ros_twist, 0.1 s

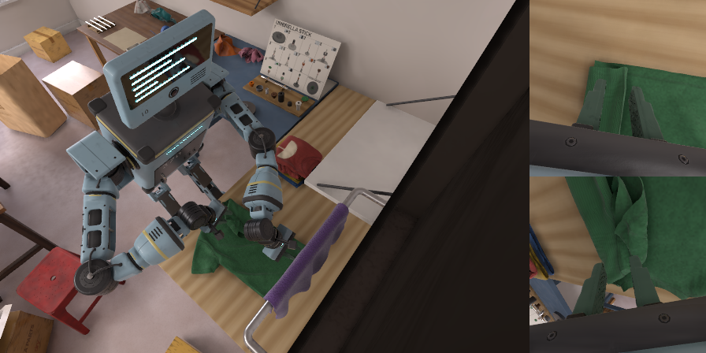R 379 -61 860, 3 55 -83, -6 -83 -55, 28. L 666 -14 854, 46 32 -83, 3 -94 -35, 28. Base. Camera 853 -355 1854, -39 43 -81, 78 63 -4

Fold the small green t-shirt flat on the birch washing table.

right_twist: {linear: {x: 0.008, y: 0.020, z: 0.002}, angular: {x: -0.14, y: -0.04, z: 0.04}}
right_gripper: {position: 0.028}
left_twist: {linear: {x: 0.000, y: 0.000, z: 0.000}, angular: {x: 0.00, y: 0.00, z: 0.00}}
left_gripper: {position: 0.028}
cmd_vel: {linear: {x: 0.000, y: 0.000}, angular: {z: 0.00}}
